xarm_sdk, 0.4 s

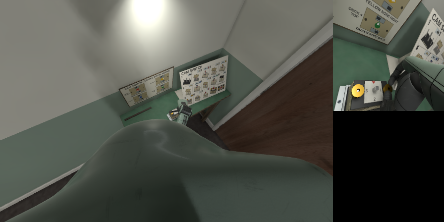R 523 -229 72, 3 -1 -100, 95 -31 3, 8, tips 22 37 128, 24 74 130, 8 54 76, -14 51 67. Camera 92 -14 965, 44 -10 -89, -22 -98 0
arm.set_servo_cartesian([523.2, -229.3, 72.3, 178.2, 0.1, 72.2])
arm.set_gripper_position(59)
arm.move_thumb(22.5, 36.9, 128.0)
arm.move_index(23.8, 74.0, 130.1)
arm.move_middle(8.4, 54.0, 76.0)
arm.move_ring(-13.5, 51.4, 67.0)

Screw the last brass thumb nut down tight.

arm.set_servo_cartesian([523.1, -229.1, 72.0, 178.3, 0.1, 72.2])
arm.set_gripper_position(86)
arm.move_thumb(14.0, 35.6, 127.7)
arm.move_index(31.8, 77.0, 129.9)
arm.move_middle(8.4, 54.0, 79.6)
arm.move_ring(-13.5, 50.3, 71.4)
